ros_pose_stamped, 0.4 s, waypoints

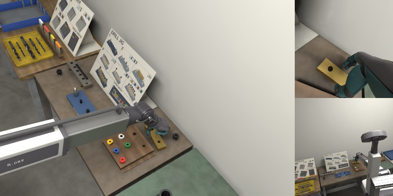R 818 109 44, -11 0 -99, 99 -1 -11, 56, tips 15 13 122, 24 83 123, 6 83 123, -9 31 79, -18 32 70. Base. Camera 361 -523 1093, 36 59 -72, 89 -44 9
pose: {position: {x: 0.8176, y: 0.1088, z: 0.0437}, orientation: {x: -0.711, y: -0.701, z: 0.037, w: 0.038}}
gripper: {position: 0.0555}
thumb: {thumb_x: 0.0151, thumb_y: 0.0126, thumb_z: 0.1217}
index: {index_x: 0.0239, index_y: 0.0833, index_z: 0.1229}
middle: {middle_x: 0.0061, middle_y: 0.0829, middle_z: 0.1229}
ring: {ring_x: -0.0087, ring_y: 0.0314, ring_z: 0.0788}
little: {little_x: -0.0184, little_y: 0.0324, little_z: 0.0704}
base: {forward: 0.0000, left: 0.0000, turn_left: 0.000}

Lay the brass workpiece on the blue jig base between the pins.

pose: {position: {x: 0.8169, y: 0.1097, z: 0.0388}, orientation: {x: -0.710, y: -0.702, z: 0.038, w: 0.035}}
gripper: {position: 0.0559}
thumb: {thumb_x: 0.0151, thumb_y: 0.0127, thumb_z: 0.1220}
index: {index_x: 0.0239, index_y: 0.0831, index_z: 0.1230}
middle: {middle_x: 0.0064, middle_y: 0.0827, middle_z: 0.1230}
ring: {ring_x: -0.0094, ring_y: 0.0316, ring_z: 0.0779}
little: {little_x: -0.0182, little_y: 0.0320, little_z: 0.0707}
